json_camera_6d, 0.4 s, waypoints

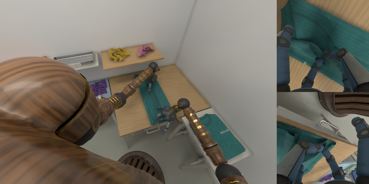R 189 244 910, -46 57 68, -89 -23 -40, 0, tips 0 -10 174, 116 0 177, 0 8 173, -115 0 177. L 121 -106 1134, -2 40 92, 100 6 0, 1, tips 0 12 176, 116 0 177, -1 -8 174, -115 0 177. Base. Head 35 52. Camera 1698, 0 -61 -79
{"right": {"position": [0.189, 0.244, 0.910], "rotation": [0.073, 0.788, -0.611, -0.887, -0.228, -0.401], "gripper": 0.000, "thumb": [0.000, -0.010, 0.174], "index": [0.116, 0.000, 0.177], "middle": [0.000, 0.008, 0.173], "ring": [-0.115, 0.000, 0.177]}, "left": {"position": [0.121, -0.106, 1.134], "rotation": [0.059, -0.916, 0.397, 0.998, 0.063, -0.005], "gripper": 0.001, "thumb": [0.000, 0.012, 0.176], "index": [0.116, 0.000, 0.177], "middle": [-0.001, -0.008, 0.174], "ring": [-0.115, 0.000, 0.177]}, "base": [0.000, 0.000, 0.000], "head": [0.610, 0.909]}

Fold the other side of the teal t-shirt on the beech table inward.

{"right": {"position": [0.174, 0.242, 0.899], "rotation": [0.074, 0.788, -0.612, -0.887, -0.229, -0.401], "gripper": 0.000, "thumb": [0.000, 0.007, 0.162], "index": [0.116, 0.000, 0.177], "middle": [0.000, -0.017, 0.154], "ring": [-0.115, 0.000, 0.177]}, "left": {"position": [0.096, -0.107, 1.117], "rotation": [0.009, -0.914, 0.407, 0.999, 0.024, 0.032], "gripper": 0.000, "thumb": [0.000, 0.005, 0.172], "index": [0.116, 0.000, 0.177], "middle": [0.000, 0.001, 0.168], "ring": [-0.115, 0.000, 0.177]}, "base": [0.000, 0.000, 0.000], "head": [0.609, 0.909]}
